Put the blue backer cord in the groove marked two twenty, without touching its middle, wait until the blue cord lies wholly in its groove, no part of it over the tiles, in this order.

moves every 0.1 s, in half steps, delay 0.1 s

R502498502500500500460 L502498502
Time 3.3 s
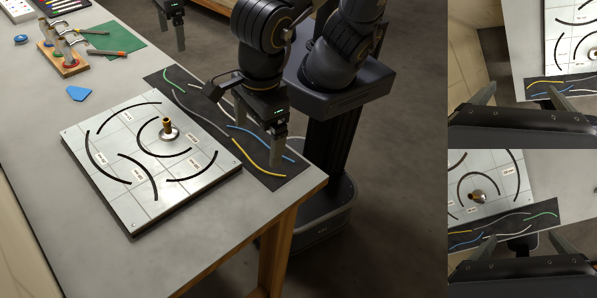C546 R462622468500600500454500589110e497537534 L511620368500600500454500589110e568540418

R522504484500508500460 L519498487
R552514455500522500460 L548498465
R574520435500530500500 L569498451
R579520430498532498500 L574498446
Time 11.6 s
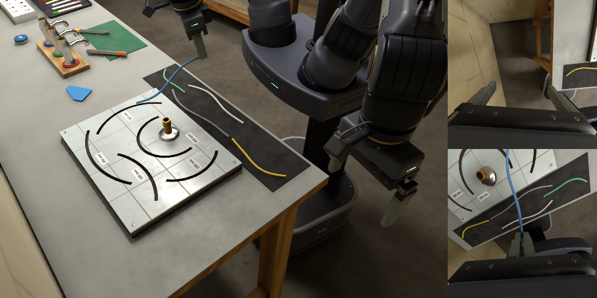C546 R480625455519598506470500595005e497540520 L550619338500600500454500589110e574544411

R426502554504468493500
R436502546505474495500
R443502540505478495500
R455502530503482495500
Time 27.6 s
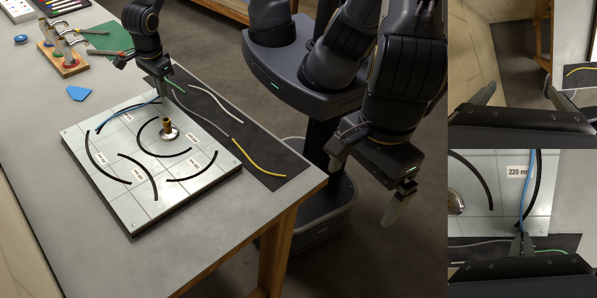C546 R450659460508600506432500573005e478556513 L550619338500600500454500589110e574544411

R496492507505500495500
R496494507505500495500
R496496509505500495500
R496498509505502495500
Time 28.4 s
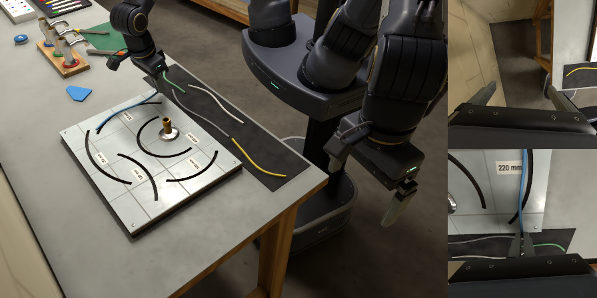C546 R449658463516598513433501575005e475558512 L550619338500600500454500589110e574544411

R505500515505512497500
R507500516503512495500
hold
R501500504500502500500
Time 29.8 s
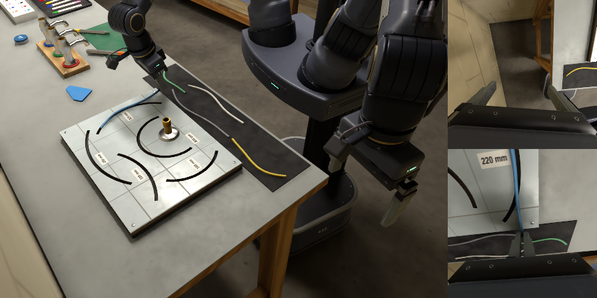C546 R450658466521597515441500580005e475559513 L550619338500600500454500589110e574544411

hold
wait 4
R500498502495500495500
R500498502489500492500
R498498502485500491500
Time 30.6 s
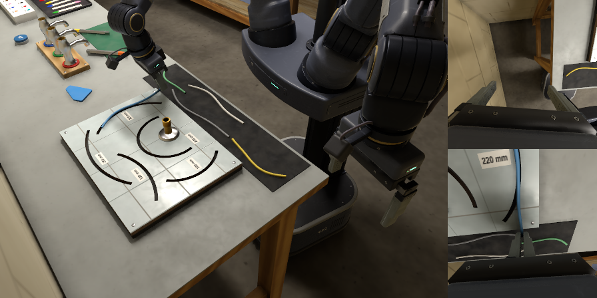C546 R450658466522597513441502580005e474559513 L550619338500600500454500589110e574544411

R498498502485500491500
R500498500488502489500
R498498500488504489500
R498498502487504491500
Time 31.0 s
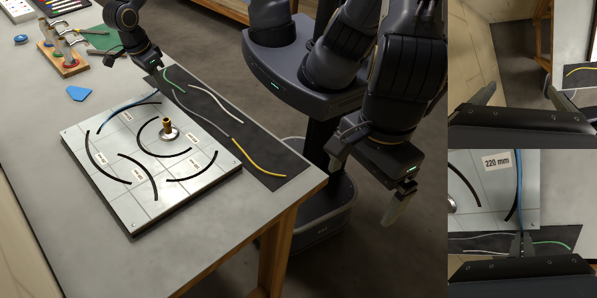C546 R449658466529596504442515580005e471559518 L550619338500600500454500589110e574544411

R498498502487504491500
R498500500488504489500
R498500500486506489500
R498500500484508489500
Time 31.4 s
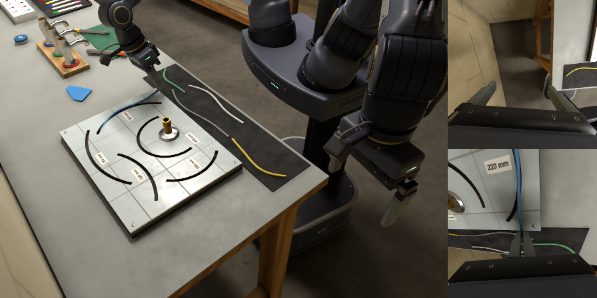C546 R449658465536593494446526580005e467561522 L550619338500600500454500589110e574544411

R498498502484508489500
R498498500487508491500
R496500499489510494500
R497502495491510496500
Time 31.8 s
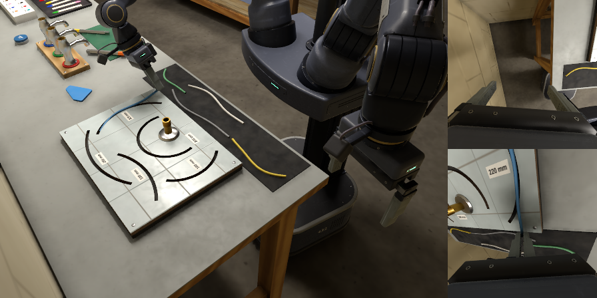C546 R448658465542589482453539579005e464563528 L550619338500600500454500589110e574544411

R499502494494508499500
R502506488496508501500
R503510486496510501500
R502506490
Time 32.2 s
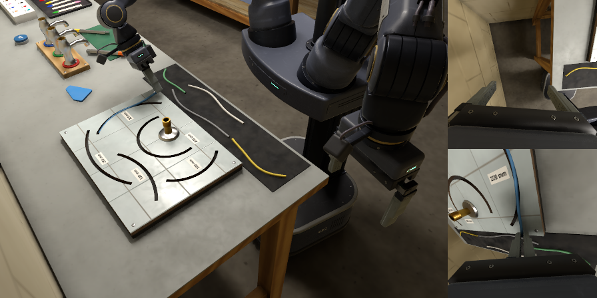C546 R448659463542587474459544580005e463563529 L550619338500600500454500589110e574544411

hold
hold
hold
R500500500502508498500
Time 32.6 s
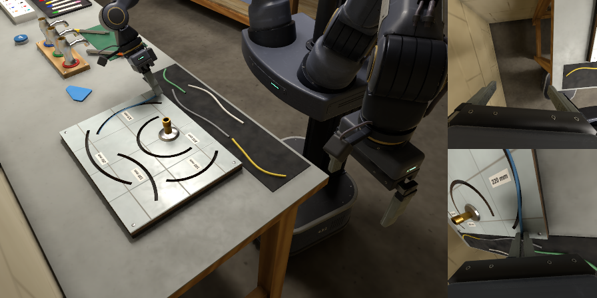C546 R448660461541587472461544581005e463564529 L550619338500600500454500589110e574544411

R503500496504514499500
R504500493506516499500
R504500493506516499500
R503500495506518499500
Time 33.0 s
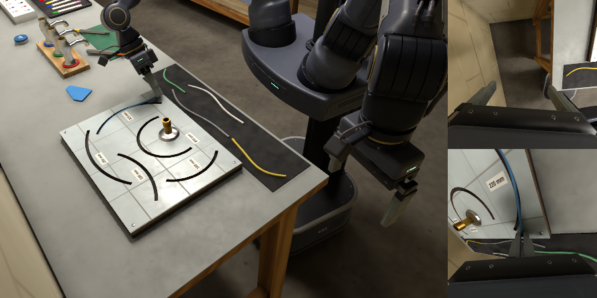C546 R448660460539588471470541586005e464563528 L550619338500600500454500589110e574544411

R503500495506516499500
R501498494506516499500
R501500496506516501500
R503500496506514501500
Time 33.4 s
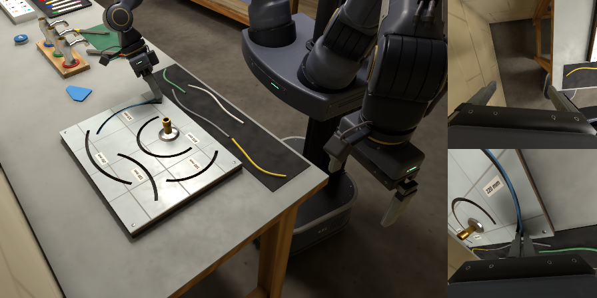C546 R448660458536589471482537591005e465562526 L550619338500600500454500589110e574544411

R503500496506514501500
R503500496508514502500
R502500498508514502500
R500500498508514502500
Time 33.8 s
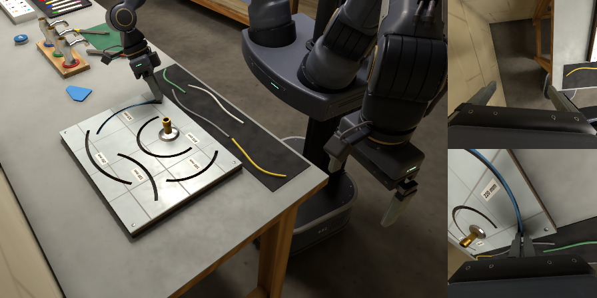C546 R449661457532591472491532594005e468560523 L550619338500600500454500589110e574544411

R501500496509514504500
R500500498509514504500
R502500498510512502500
hold
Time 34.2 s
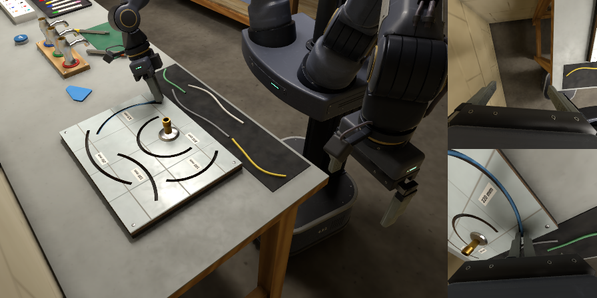C546 R449661456527593476501525597005e471559520 L550619338500600500454500589110e574544411

hold
hold
R500498500509504498500
R500500498519508496500
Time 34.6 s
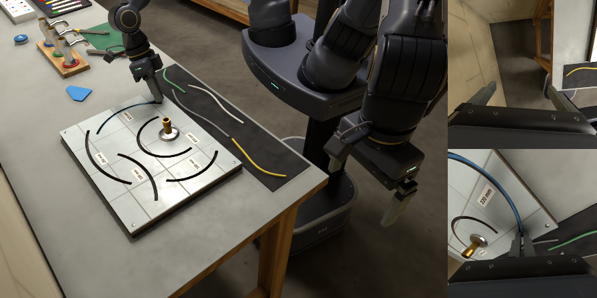C546 R449661456527594477503523597005e471558519 L550619338500600500454500589110e574544411

R500500498521508496500
R500500500519506496500
R500500500517504497500
R502500500515504499500
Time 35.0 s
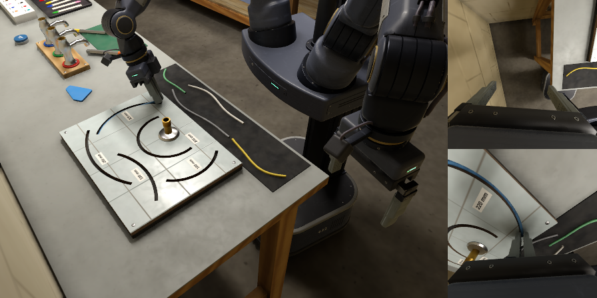C546 R449661455530595491509507599005e473561512 L550619338500600500454500589110e574544411

R502500502511504498500
R502500502506502499500
R500502500
R502502500501498504500
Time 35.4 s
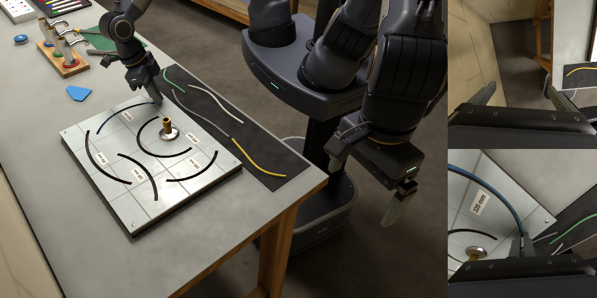C546 R449662455530595497511500599005e474563508 L550619338500600500454500589110e574544411

R502500502500498510500
R502500502501498515500
R502500502502496519500
R502502502502494523500
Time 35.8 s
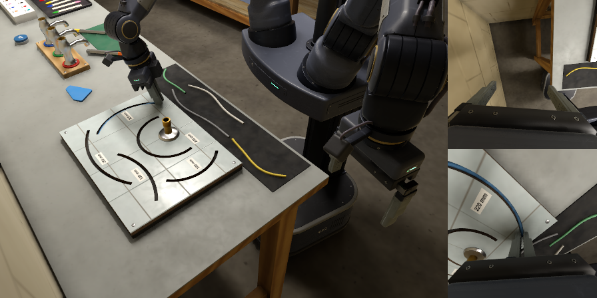C546 R449662455522598498509500600005e476561507 L550619338500600500454500589110e574544411

R501502504501492525500
R501502504501492525500
R502500502499496516500
R502500502499498504500
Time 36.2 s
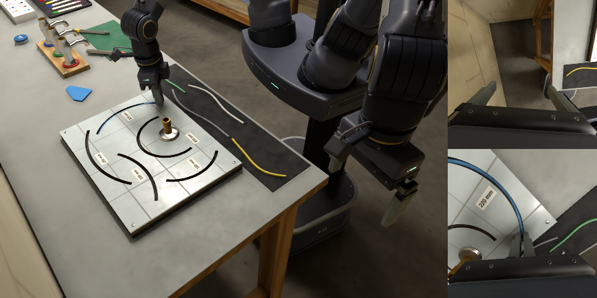C546 R449662455504600500504500600005e483556505 L550619338500600500454500589110e574544411

hold
R500500502500500500500
R500500502500500500517
hold
hold
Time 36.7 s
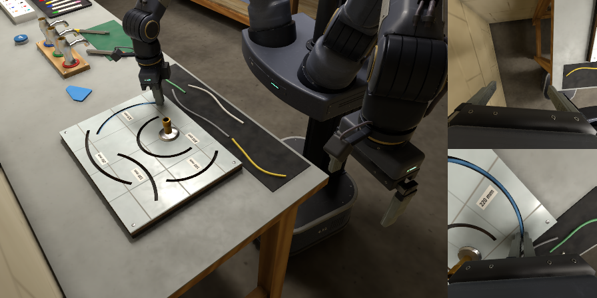C546 R449663455504600500503500600005e484556504 L550619338500600500454500589110e574544411

hold
hold
hold
R501498504
R501494504
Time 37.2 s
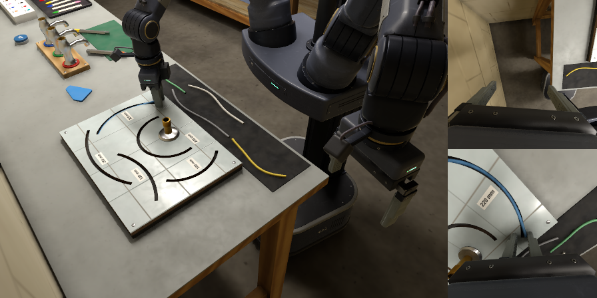C546 R449663454504600500503500600021e484556504 L550619338500600500454500589110e574544411

R501488504500500502500
R497486505501500504500
R495490507500500508500
R497494505
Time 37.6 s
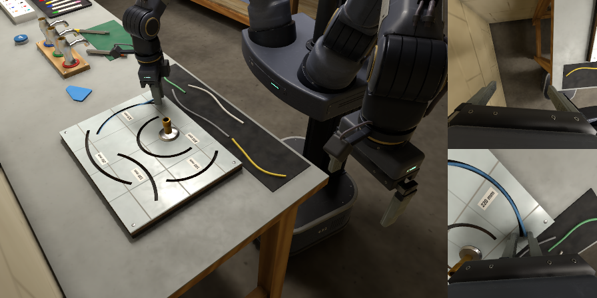C546 R448661455501600500503499600022e485555505 L550619338500600500454500589110e574544411

hold
hold
R500498502500500500478
hold
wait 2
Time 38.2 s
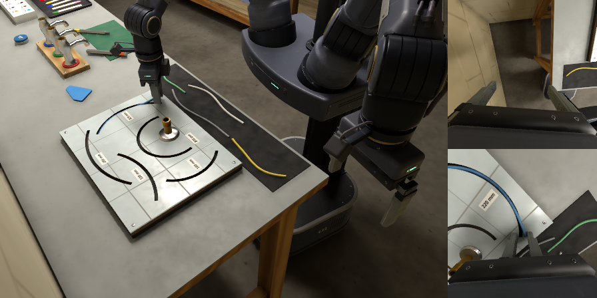C546 R448660456500600500503500600022e486554505 L550619338500600500454500589110e574544411

hold
hold
R502500502
R502502502
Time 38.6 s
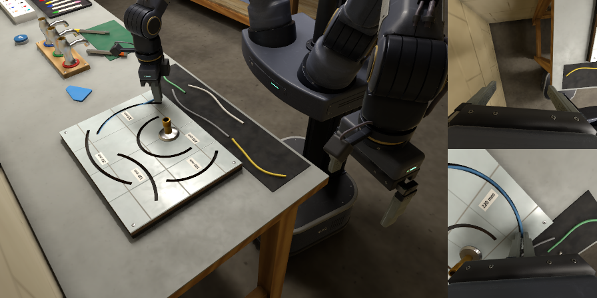C546 R448660455500600500503500600004e486554505 L550619338500600500454500589110e574544411

R502506502
R500506500
R500504498
R501502496
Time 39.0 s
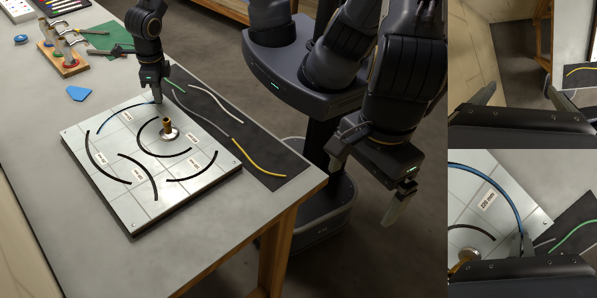C546 R448661455500600500503500600004e486555505 L550619338500600500454500589110e574544411

R500502498
R500504500
R500506500
hold
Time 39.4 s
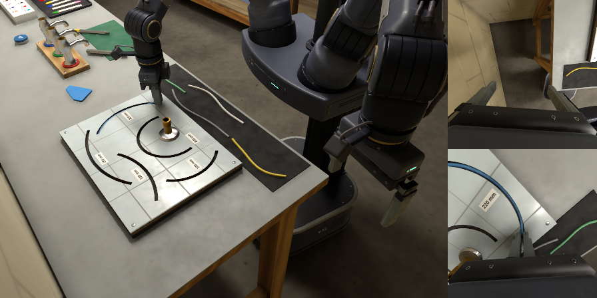C546 R448662454500600500503500600004e486555504 L550619338500600500454500589110e574544411

R500502500
hold
hold
R500498502
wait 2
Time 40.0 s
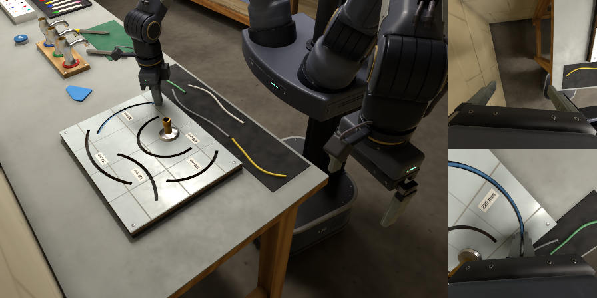C546 R448663454500600501503499600004e485556503 L550619338500600500454500589110e574544410

hold
hold
hold
hold
hold
R502498502500500500520
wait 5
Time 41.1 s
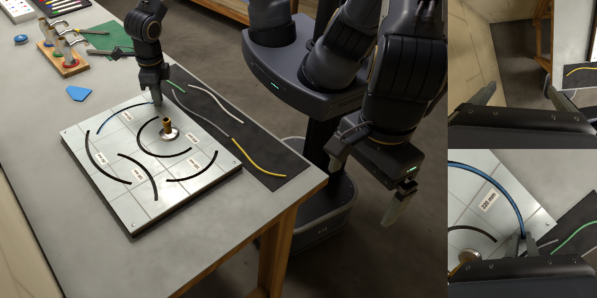C546 R448662454500600501503499600022e485556503 L550619338500600500454500589110e574544411

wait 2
R500500502500500500507
hold
R502500502
hold
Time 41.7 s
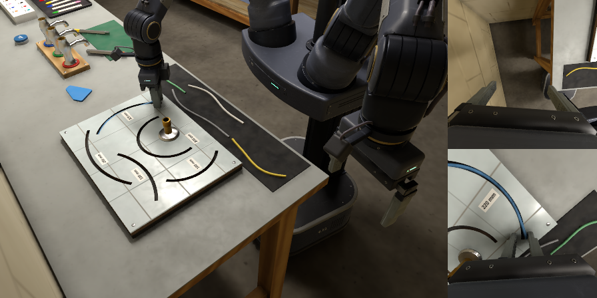C546 R448663454500600501503499600024e485556503 L550619338500600500454500589110e574544411

R502500500
hold
hold
hold
R503488505498500500500
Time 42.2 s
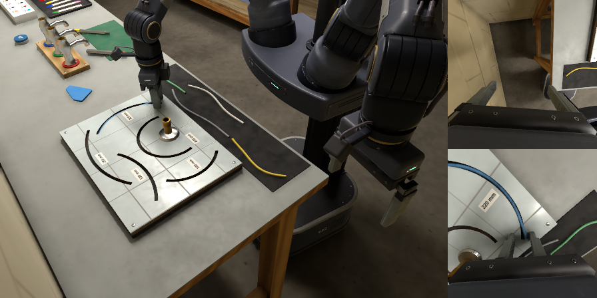C546 R448663454500600501503499600031e485556503 L550619338500600500454500589110e574544411

R504476509
R505474517
R504478519
R503488515
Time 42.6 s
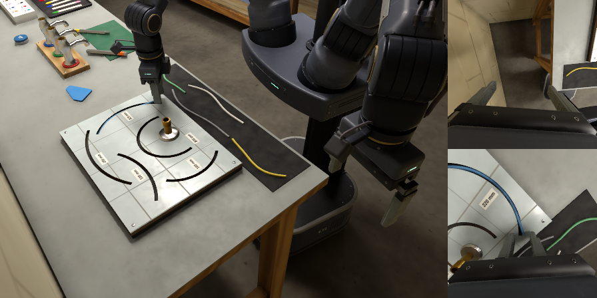C546 R448658456500600500503500600031e486553506 L550619338500600500454500589110e574544411

hold
hold
R500500502498500500469
hold
R502498502
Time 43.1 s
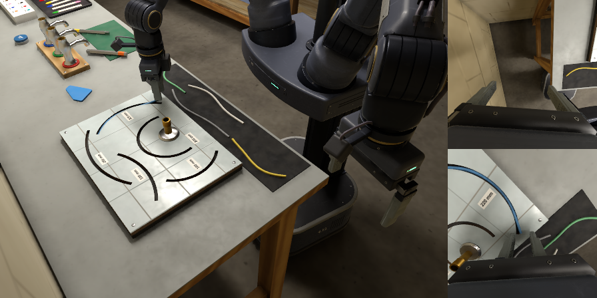C546 R449658457500600500503500600031e487552508 L550619338500600500454500589110e574544411

hold
hold
hold
hold
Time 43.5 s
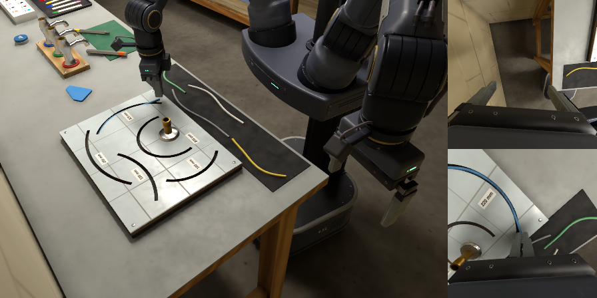C546 R449658457500600499503501600000e487552508 L550619338500600500454500589110e574544411

hold
R500504502502500502500
R498508502
R496510499
R496510497
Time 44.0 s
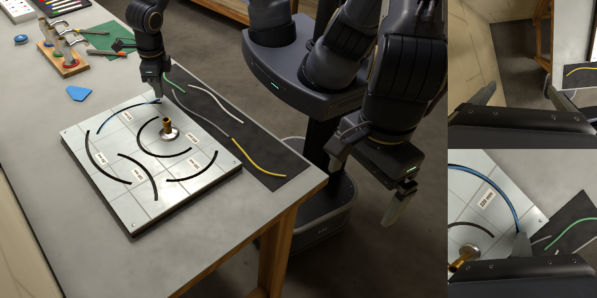C546 R448659457499600500503500600000e487552507 L550619338500600500454500589110e574544411

R501508496
R501506496
R501504496
R501502496
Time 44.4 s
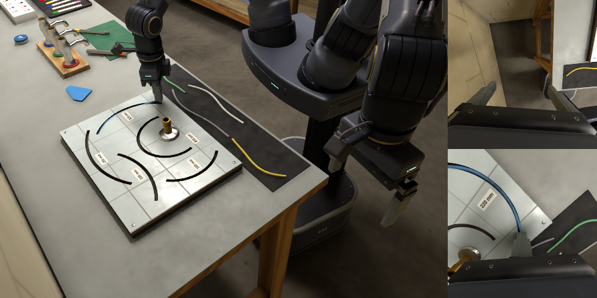C546 R448661456499600500503500600000e486554505 L550619338500600500454500589110e574544411

R501502496
R501504496
R500506498
R502506500
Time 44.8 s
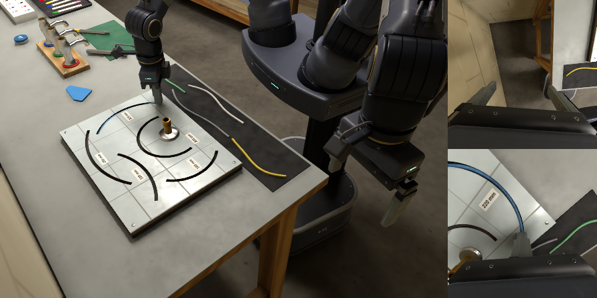C546 R448662454499600500503500600000e486555504 L550619338500600500454500589110e574544411

R502504502
hold
hold
R502488502500500498500
R502472502500500498540
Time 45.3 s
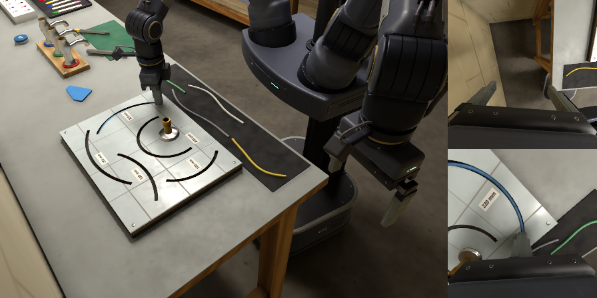C546 R448663454499600500503500600000e486555504 L550619338500600500454500589110e574544411

R502456502500500500540
R505446503500500500540
R514440503500500500540
R522442504500500500540
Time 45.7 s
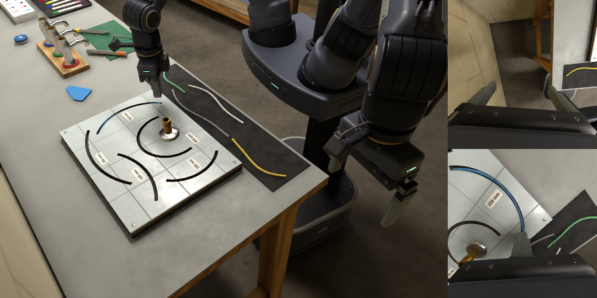C546 R448654454500600500503500600000e488552506 L550619338500600500454500589110e574544411

R529448508500500500540
R533452507500500500538
R522470504
R507490504
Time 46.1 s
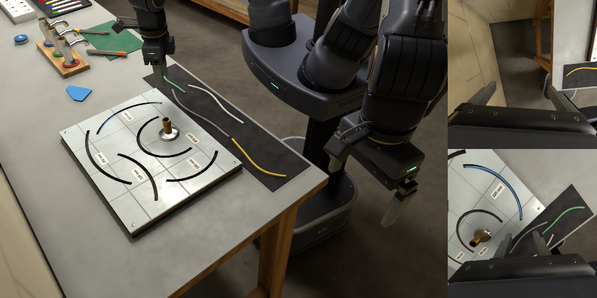C546 R454643455500600500503500600051e493546511 L550619338500600500454500589110e574544411

hold
hold
hold
hold
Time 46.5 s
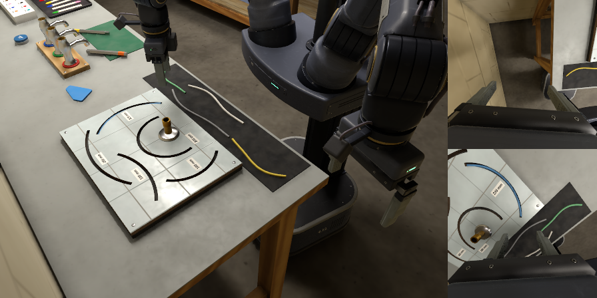C546 R455642455500600500504500600060e494545512 L550619338500600500454500589110e574544411

hold
hold
hold
hold
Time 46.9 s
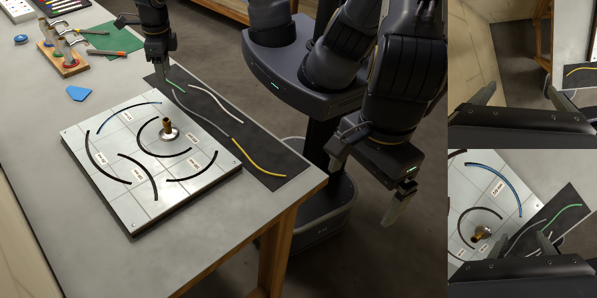C546 R455642455500600500504500600060e494545512 L550619338500600500454500589110e574544411

hold
hold
hold
hold
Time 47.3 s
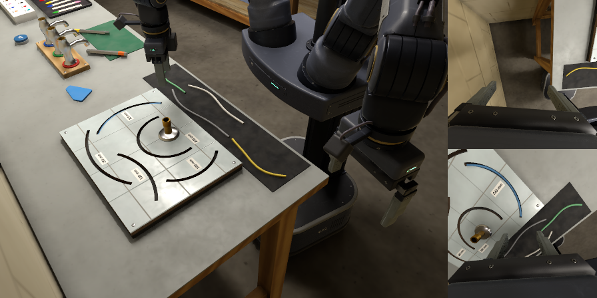C546 R455642455500600500504500600060e494545512 L550619338500600500454500589110e574544411

hold
hold
hold
hold
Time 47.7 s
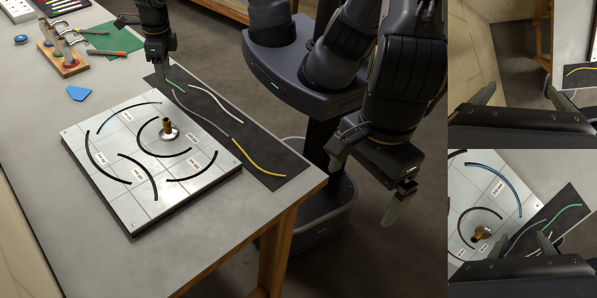C546 R455642455500600500504500600060e494545512 L550619338500600500454500589110e574544411

hold
hold
hold
hold
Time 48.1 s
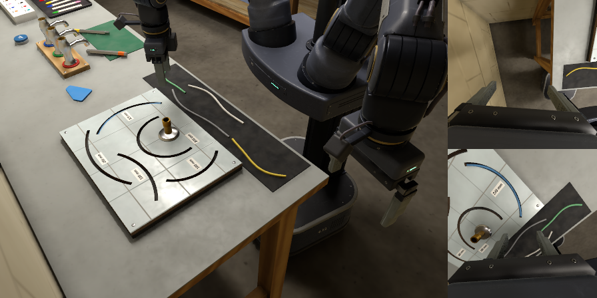C546 R455642455500600500504500600060e494545512 L550619338500600500454500589110e574544411

hold
hold
hold
hold
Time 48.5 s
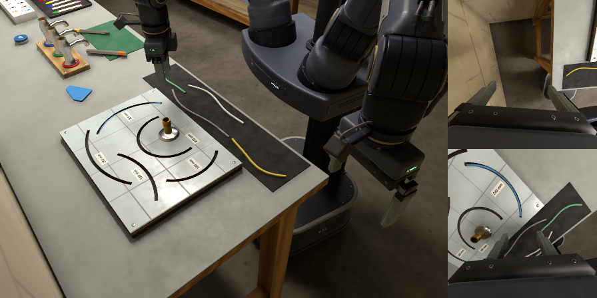C546 R455642455500600500504500600060e494545512 L550619338500600500454500589110e574544411

hold
hold
hold
hold
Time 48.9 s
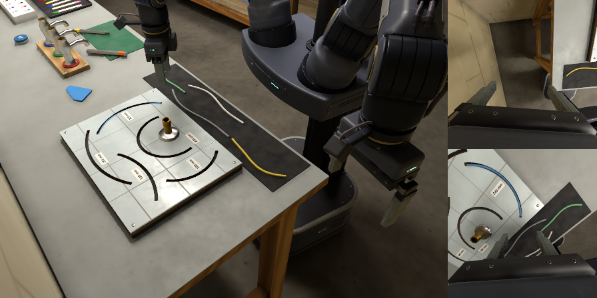C546 R455642455500600500504500600060e494545512 L550619338500600500454500589110e574544411

hold
hold
hold
hold
